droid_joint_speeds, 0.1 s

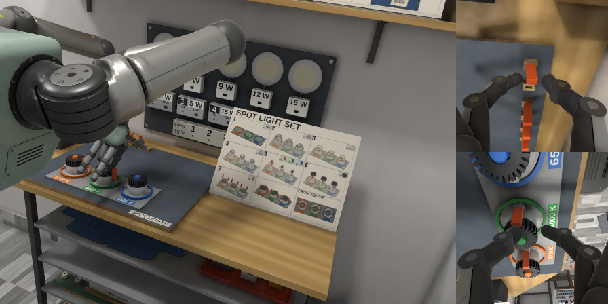R joints 109 26 -114 125 -58 4 9, 400 -43 106, 0 17 -99, -100 1 0, 21, tips 0 -21 145, 23 101 131, 0 18 146, -23 102 130. L joints 99 13 -127 50 -65 27 -49, 707 213 71, 5 0 -100, 100 1 5, 22, tips 0 21 145, 23 -102 129, 0 -19 146, -23 -102 129. Torso joints 703. Base. Camera -389 -651 626, 87 27 -41, 35 -93 13

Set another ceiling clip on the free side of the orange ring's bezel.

[0.14, -0.01, -0.03, 0.02, 0.05, 0.11, 0.04, 0.83, 0.000, 0.000, 0.000, 0.000, 0.000, 0.000, 0.000, 0.000, 0.000, 0.000, 0.000, 0.000, 0.02, 0.01, 0.01, 0.02, -0.01, 0.00, 0.00, 0.83, 0.000, -0.015, 0.000, 0.000, 0.000, 0.000, 0.000, 0.012, -0.003, 0.000, 0.000, 0.000, -0.014, 0.000, 0.000, 0.00]
